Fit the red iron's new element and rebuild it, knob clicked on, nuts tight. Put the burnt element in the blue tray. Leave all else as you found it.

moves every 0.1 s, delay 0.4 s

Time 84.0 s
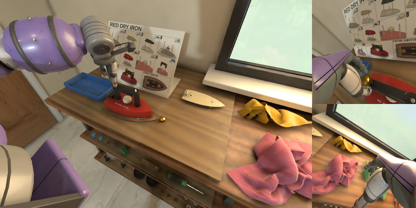C543 R594559265500600500566500575096t515488623i521606624m504606625r487607622e606542183 L458577371500600499524499403033t515477625i524430625m506429625r490460564e399533312 E541543

L500499501500552499500
L501499501500552498500
L500500501500554499500
L500500501500556499500
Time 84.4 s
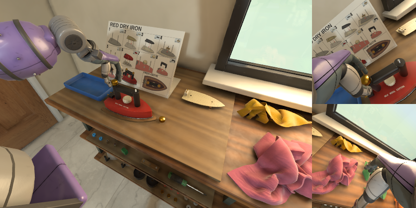C543 R594559265500600500566500575096t515488623i521606624m504606625r487607622e606542183 L458577371499600500446499416032t515477625i524430625m506429625r490460566e391537301 E541543

L501499501500558500500
L501500500500559500500
L500500500500559500500
Re500499500 L500500500499559501500e546483537
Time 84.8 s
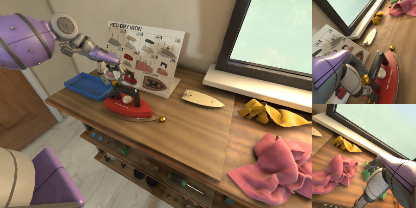C543 R594559265500600500566500575096t515488623i521606624m504606625r487607622e606542183 L458577371500600500403500475032t515477625i524430625m506429625r490460566e394534305 E541543

L500500500500560501500
L500499500500558501500t500494500i500504500m500505500e547487527
L500501499500559502500
L500500500500545502500i500504500m500505500
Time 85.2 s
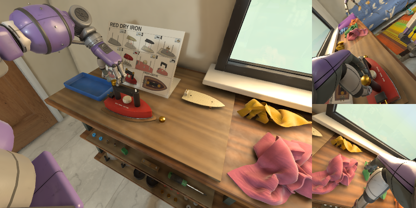C543 R594559265500600500566500575096t515488623i521606624m504606625r487607622e606542183 L458577371501600501416500554032t515477625i524430625m506429625r490460566e407529319 E541543

Lt500495500i500504500m500505500
Lt499500500i500504500m500505500
Li500504500m500505500
Li500505500m500500499
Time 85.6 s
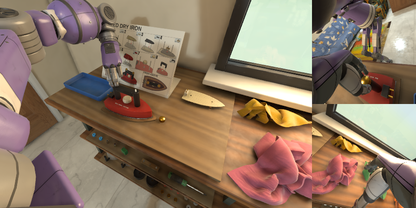C543 R594559265500600500566500575096t515488623i521606624m504606625r487607622e606542183 L458576371501600501482500598024t515473625i524433625m506434625r490460566e425523331 E541543

Li500505500m500500499
Lt500497499i499500500m500502499
L500500501500487500500t501491498i499502499m500506499r500500499
L500500501500465500500t501488497i499503498m500507498r500500497e481501491
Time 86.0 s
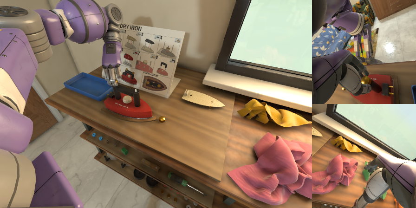C543 R594559265500600500566500575096t515488623i521606624m504606625r487607622e606542183 L458576371500600500492500600021t515473625i524437625m506437626r490460566e428523332 E541543

Re500501501 L499500500500448500500t501488497i499506498m500507498
L499500500500442500500t501487497i499507498m499508497r500500497
L500500500500441500500t502486496i499508498m499509496r500500497
L500500500500441499500t503484496m499510496
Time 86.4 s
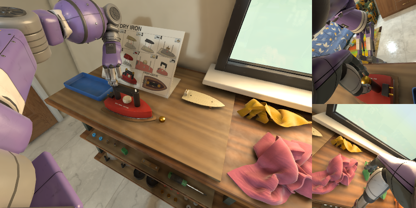C543 R594559265500600500566500575096t515488623i521606624m504606625r487607622e606542183 L458576371500600500480500598019t515471624i524438626m506437626r490460565e428523332 E541543

L499500500500440499500t503484495i498508497r500500497
Re500500499 L499500500500441499500r500499497e461520460
L499500500501442499500
L500500500501443499500
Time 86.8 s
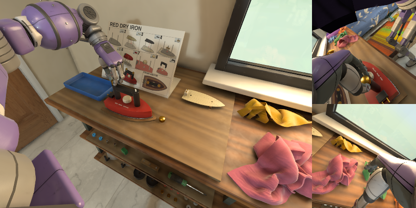C543 R594559265500600500566500575096t515488623i521606624m504606625r487607622e606542183 L458576371499600500415499553017t514470624i524439625m506438625r490459561e412527324 E541543

L499500500501444500500r500499498e481511471
L499500501501447500500
L499500501501448500500
L499500500500448500500e500500500
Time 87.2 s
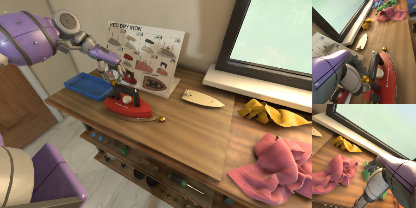C543 R594559265500600500566500575096t515488623i521606624m504606625r487607622e606542183 L458576371499600500404499474017t515470624i524438625m506438626r490459558e396534308 E541543

L500500500500448500500
L500500500501445500500
L499500500501442500500
L500500500500442500500
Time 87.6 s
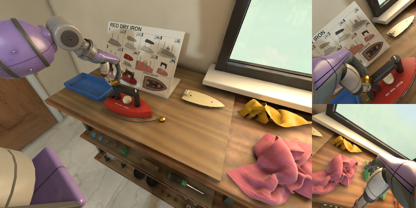C543 R594560265500600500566500575096t515488623i521606624m504606625r487607622e606542183 L458577371499600499448499415017t516470624i524438625m506438625r490458556e391536301 E541543

L500500501500442500500t499485495i499510497r499499499
L500500500500441501500
L500500500500443501500
Re500500501 L500500500499448500500e537486526
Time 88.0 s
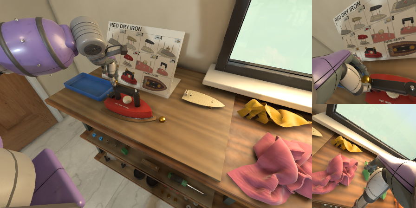C543 R594560265500600500566500575096t515488623i521606624m504606625r487607622e606542183 L458577371500600500523500403017t516470624i524438625m506439625r490458556e396533308 E541543

Re500500501 L500500499499453500500e532479519
L499499500500461501500e527475513
L499499500500478501500
hold
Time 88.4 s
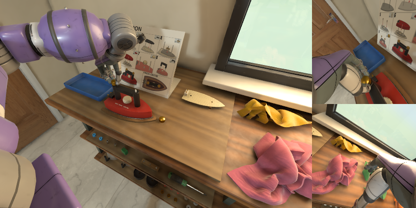C543 R594560265500600500566500575096t515488623i521606624m504606625r487607622e606542183 L458577371500600500587500451016t515471624i524439625m506439625r489457555e411527323 E541543

L500500499500499500500t502483496i498507498
hold
hold
hold
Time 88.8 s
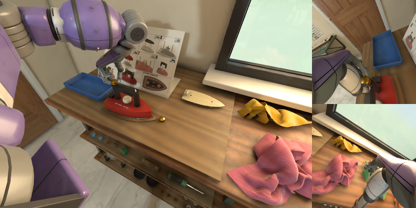C543 R594559265500600500566500575096t515488623i521606624m504606625r487607622e606542183 L458576371500600500600500494016t514471624i524440625m506439625r489457555e422519329 E541543

L500498500
L500496500
hold
hold
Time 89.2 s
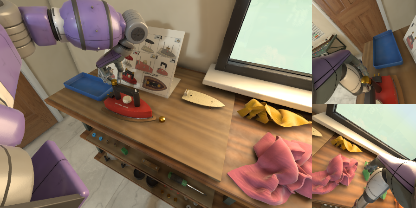C543 R594559265500600500566500575096t515488623i521606624m504606625r487607622e606542183 L458576371500600500600500494017t515471625i524439625m506439625r489457555e422519329 E541543

hold
L500493500e499492498
L500487500500504500500e498489497
L500489500500523500500e485502492
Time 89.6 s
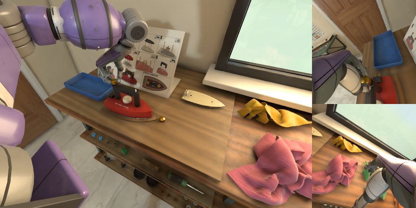C543 R594559265500600500566500575096t515488623i521606624m504606625r487607622e606542183 L458575371500600500600500494017t515471625i524439625m506439625r489457555e422519329 E541543

L500496500500544500500e470521486
L500500500500557500500e460529478
L499499500500558500500
L500499499500558499500
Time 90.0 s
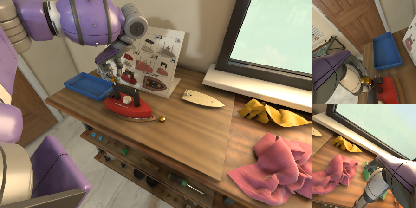C543 R594559265500600500566500575096t515488623i521606624m504606625r487607622e606542183 L458572371500600500599500489017t515471625i524439625m506439625r489457555e422517328 E541543

L500499500500559499500
L499500500501559500500e465521461
L498499500501556500500
L494491499501540499500
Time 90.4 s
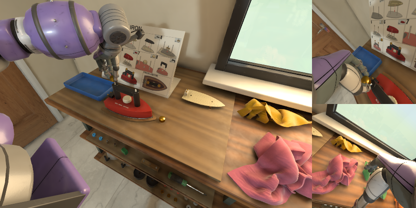C543 R594559265500600500566500575096t515488623i521606624m504606625r487607622e606542183 L458571371500600499563500422017t515471625i524439625m506439625r489457555e408526321 E541543

L489485499500525498500
L482492498500518499500e490514481
L476505497500517500500
L474515496500518500500
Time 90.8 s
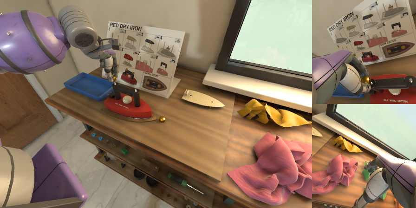C543 R594559265500600500566500575096t515488623i521606624m504606625r487607622e606542183 L458571371499600500488500401017t515471625i524439625m506439625r489457555e394535306 E541543

L476519496499518500500
L477521497500519499500t501483495i498508497m500507497
L478522497500519500500
L478523496500519500500e497510488
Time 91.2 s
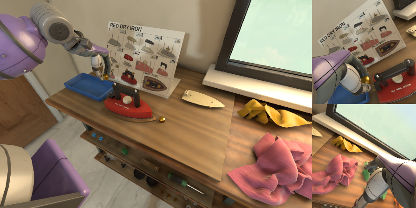C543 R594560265500600500566500575096t515488623i521606624m504606625r487607622e606542183 L450570370499600500462500408017t515471625i524439625m506439625r489457555e390541298 E541543

L480524496500519500500e497506490
L481524497500519500500e498498496
L481525497500518501500
L482525498500519501500
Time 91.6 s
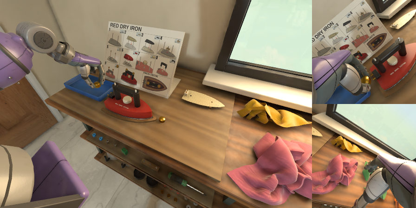C543 R594560265500600500566500575096t515488623i521606624m504606625r487607622e606542183 L440579369500600500439500421017t514471625i523439625m506439625r489457555e386544289 E541543

L483526498500519500500
L485526498500519500500
L486527498500518501500e503497509
L489526498500516501500e504497512
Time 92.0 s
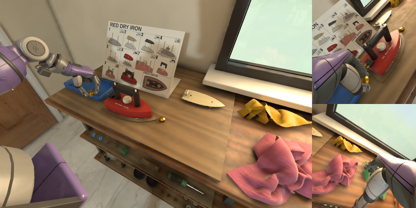C543 R594559265500600500566500575096t515488623i521606624m504606625r487607622e606542183 L432589367500600500420500440017t514471625i523439625m506439625r489457555e385545287 E541543

L492523499500513501500e504498510
L496517499500508500500e503499508
L499510500e501496504
L500505500e500495502
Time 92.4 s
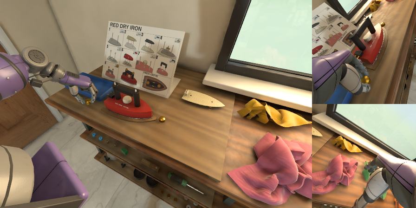C543 R594559265500600500566500575096t515488623i521606624m504606625r487607622e606542183 L426600367499600500407499463017t514471625i523439625m506439625r489457555e386545289 E541543

L500502500t502487496i499506498m500506498e500495502
Lt500496499i500502499m500502499e500497501
Lt500501500i500499500m500499500
Lt500501500i500499500m500499500
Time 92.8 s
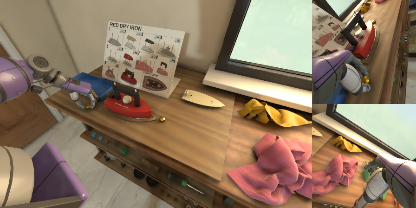C543 R594559265500600500566500575096t515488623i521606624m504606625r487607622e606542183 L425606366499600500404499472017t514471625i523439625m506439625r489457555e388544292 E541543

Lt500502500i500498500m500498500
Lt500502500i500498500m500498500
Lt500505500i500494500m500494500r500501502
Lt501506500i500492501m500492500r500501505
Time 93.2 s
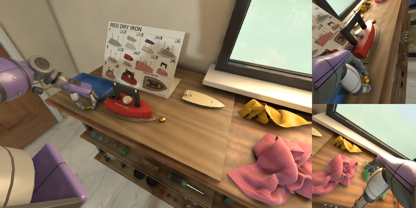C543 R594560265500600500566500575096t515488623i521606624m504606625r487607622e606542183 L425607367499600500404499472020t514472625i523438625m506437626r489457555e388543293 E541543

Lt501504500
Li500496500r501501505
Lm501499500r501501505
Lr501501505
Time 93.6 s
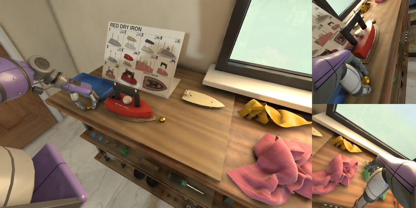C543 R594560265500600500566500575096t515488623i521606624m504606625r487607622e606542183 L425607367499600500404499472027t514476625i523434625m506433626r489457556e388543293 E541543

Lr500501504
hold
hold
L501482500500498500500t500499500
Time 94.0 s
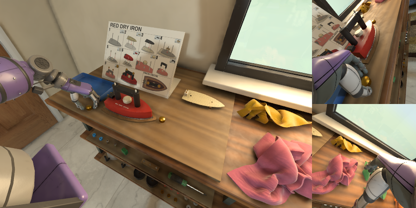C543 R594560265500600500566500575096t515488623i521606624m504606625r487607622e606542183 L425607367499600500404499472035t515479625i523428625m506428626r490459563e388543293 E541543

L502462500500496500500
L508449500500490500500
L515448499500484500500i500501500e494494488
L525450499500481500500e496493493
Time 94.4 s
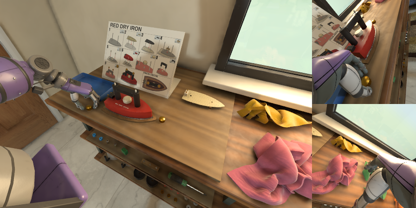C543 R594560265500600500566500575096t515488623i521606624m504606625r487607622e606542183 L425607366499600500404499471035t515479625i523428625m507428626r490460566e388543293 E541543

L533455500500480500500e499493500
L541459500500480499500
L546465499500480499500
L551473499500480499500
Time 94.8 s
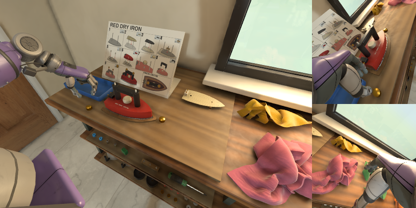C543 R594560265500600500566500575096t515488623i521606624m504606625r487607622e606542183 L429586366499600500410499456034t515478625i523429625m507428626r490460566e385540289 E541543

L554481499500480499500
L553495499500480499500
L549508499500481499500
L534519499500485499500
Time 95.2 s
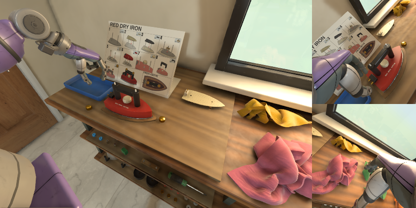C543 R594559265500600500566500575096t515488623i521606624m504606625r487607622e606542183 L446570366499600500426500433034t515478625i523429625m507428626r490460566e386536290 E541543

L517522500500490499500
L506516500
L502507500500498500500
hold
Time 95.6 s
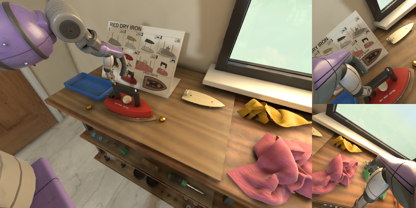C543 R594559265500600500566500575096t515488623i521606624m504606625r487607622e606542183 L467569365500600500447500415034t515478625i523429625m507428626r490460566e391531302 E541543

hold
L499510499
L499519499t500496500i500502500m500504500e499504499
L500521500t500494500i500504500m500506500
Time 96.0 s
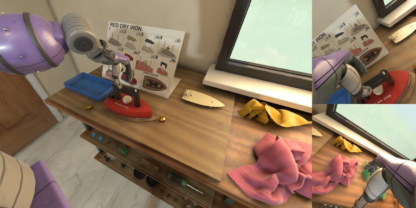C543 R594559265500600500566500575096t515488623i521606624m504606625r487607622e606542183 L470574365500600500453500412034t515478625i523429625m507428626r490460566e393531305 E541543

L500515500i500504500m500506500
L500508500t500495500i500505500m500506500
Lt500495500i500505500m500506500
Lt500500499i500505500m500501499
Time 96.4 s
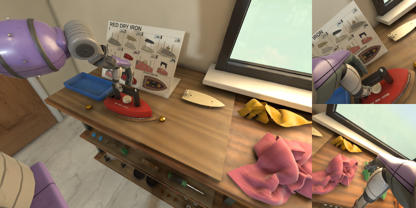C543 R594559265500600500566500575096t515488623i521606624m504606625r487607622e606541183 L469579365500600500453500412031t515476625i523430625m507430626r490460566e393530304 E541543

Lt500496499i500501500m499503499
Lt501487496i499504498m499506497r500500498
Lt502480494i499507497m499510496r500500497
Lt502479493i499509497m500511496
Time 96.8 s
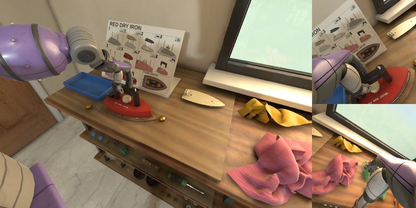C543 R594558265500600500566500575096t515488623i521606624m504606625r487607622e606542184 L469581365500600500453500412022t515472625i524435626m507435626r490460566e393531304 E541543

Lr500500497
Lr500500497
hold
L500499500t502481494r500500497
L500496500
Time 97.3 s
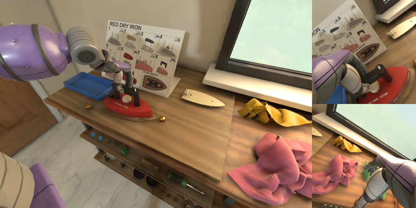C543 R594558265500600500566500575096t515488623i521606624m504606625r487607622e606542184 L469581365500600500453500412020t515470624i524435625m506436626r490460563e393531304 E541543

L500491500
L500482500r500499498
L500475500
L500470500
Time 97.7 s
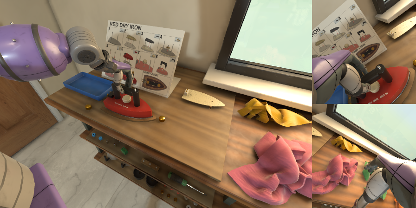C543 R594558265500600500566500575096t515488623i521606624m504606625r487607622e606542184 L469581365500600500453500412020t515470624i524435625m507436626r490459560e393531304 E541543

L500469500r500499498
L501469500
L501469500
L502469501
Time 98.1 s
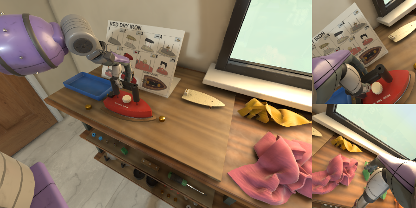C543 R594558265500600500566500575096t515488623i521606624m504606625r487607622e606542184 L469574365500600500453500412020t515470624i524436625m507436626r490459557e393530304 E541543

L504472503
L515486509
L527503516
L534521520
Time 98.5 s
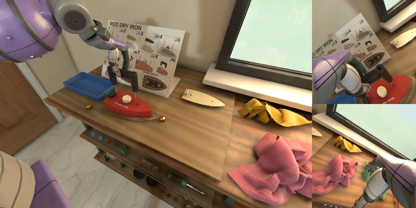C543 R594558265500600500566500575096t515488623i521606624m504606625r487607622e606542184 L469561365500600500453500412020t515470624i524436625m507436626r490458556e394530306 E541543

L535532521e524497524
L533539520e523498522
Re500497498 L530543518e522499519
L524547514
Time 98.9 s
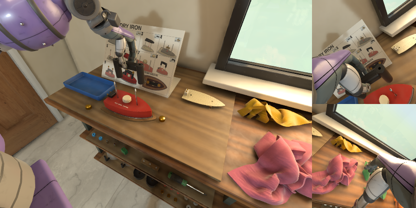C543 R594558265500600500566500575096t515488623i521606624m504606625r487607622e606542184 L477558369500600500453500412020t515470624i524436625m507436626r490458556e399528312 E541543

L519546512
L512540507
L506530503
L501516500
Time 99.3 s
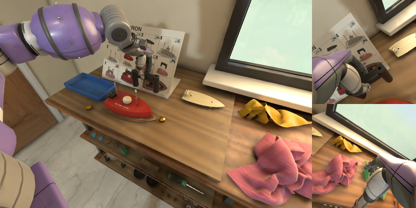C543 R594560265500600500566500575096t515488623i521606624m504606625r487607622e606541183 L490575377499600500453499412020t515470624i524436625m507436626r490458556e410528322 E541543

hold
L500500500
L500500500
L500501500500501500500
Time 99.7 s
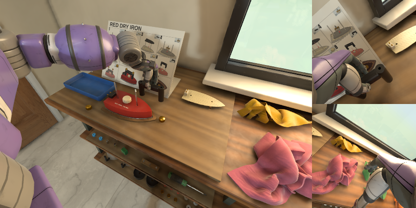C543 R594559265500600500566500575096t515488623i521606624m504606625r487607622e606541183 L495589380499600500453500412020t515470624i524436625m507436626r490458556e415531326 E541543

L500504500501501501500
L500508500501501501500
L501509500501501501500
L500507500t500486496i499507498m499508497r500499500
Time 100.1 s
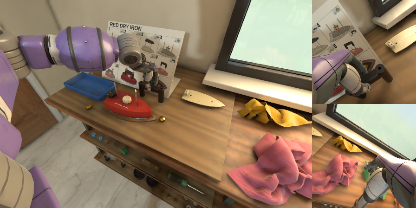C543 R594559265500600500566500575096t515488623i521606624m504606625r487607622e606541183 L495590380500600500453500412020t515470624i524436625m507436626r490458556e415531326 E541543

L500504500t500495499i500502500m500503499r500499500
Lt500501500i500499500m500499500r500501500
Lt500501500r500501500
Lt500501500i500498500m500498500
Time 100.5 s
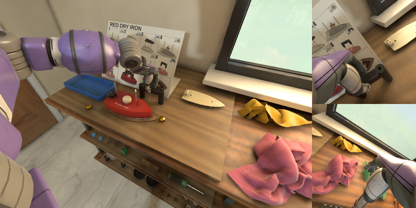C543 R594559265500600500566500575096t515488623i521606624m504606625r487607622e606541183 L495593380498600501451500413020t515470624i524435625m507436626r490458556e416531326 E541543

Lt500502500i500497500m500497500
Lt500505500i500494500m500493500r500500502
Lt500506500i500496500m500495500r500501505
Lt500503500r500501505
Lr500501506
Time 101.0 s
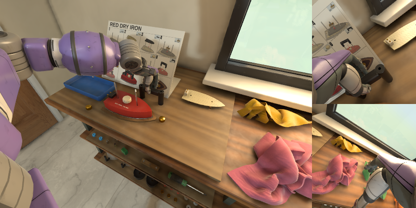C543 R594559265500600500566500575096t515488623i521606624m504606625r487607622e606541183 L495594380498600501451501413024t515473624i524434625m507434626r490458556e416532326 E541543

Lr500501506
Lm499500499
hold
hold
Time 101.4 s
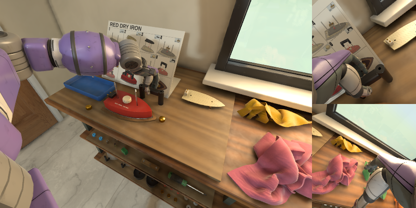C543 R594559265500600500566500575096t515488623i521606624m504606625r487607622e606541183 L495594380498600501451501413034t515478624i524429625m507428626r490459560e416532326 E541543

hold
L499482500t500506500i500494500m500495500
L497464498m500494500
L489453493
L480457487499500499500i500498500
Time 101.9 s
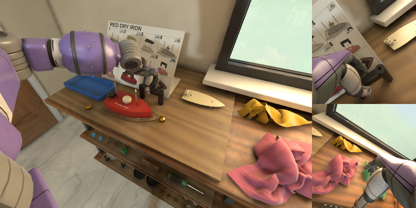C543 R594559265500600500566500575096t515488623i521606624m504606625r487607622e606541183 L495594380498600501451501413034t515478624i524429625m506429625r490460566e416532326 E541543

L468470481
L460489476
L457509474499499500500
L461523476
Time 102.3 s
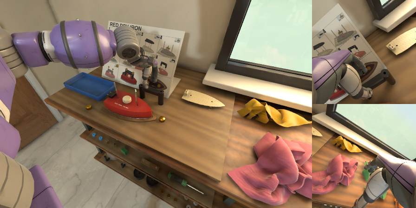C543 R594559265500600500566500575096t515488623i521606624m504606625r487607622e606541183 L493582379499600502451501413044t515483624i524424625m506423625r490460566e413530324 E541543

Re500500499 L472529483e479505474
L484528490499500500500
L494518496
L498508498499500500500
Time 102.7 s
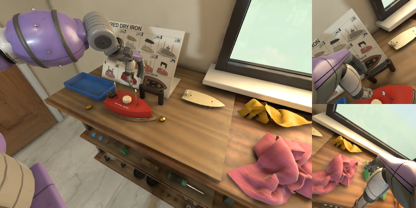C543 R594559265500600500566500575096t515488623i521606624m504606625r487607622e606541183 L478576370500600501452501412046t515483624i524423625m506423625r490460566e399530312 E541543

hold
hold
L499510500
L499520500t500496500i500503500m500502500
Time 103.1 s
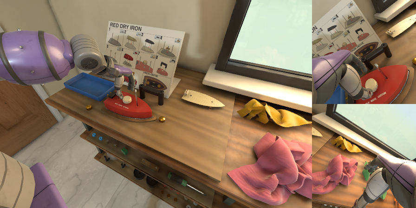C543 R594559265500600500566500575096t515488623i521606624m504606625r487607622e606542183 L470586365500600500452500412046t515483624i524423625m506423625r490460566e393531305 E541543

L499521500t500494500i500505500m500505500
L500515500
L500508500t500495500i500505500m500504500
L500503500t500496500i500505500m500504500
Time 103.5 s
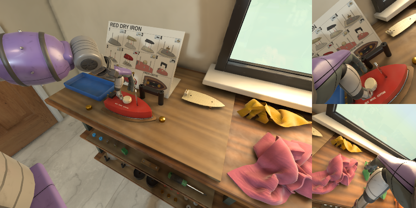C543 R594559265500600500566500575096t515488623i521606624m504606625r487607622e606542183 L470588365500600500452500412046t515483624i524423625m506423625r490460566e393531305 E541543

Lt500496500m500504500
Lt500501500i499500500m500504500
Lt500499500i500501500m501500500
Lt501489498i499505499m500504499r500500499
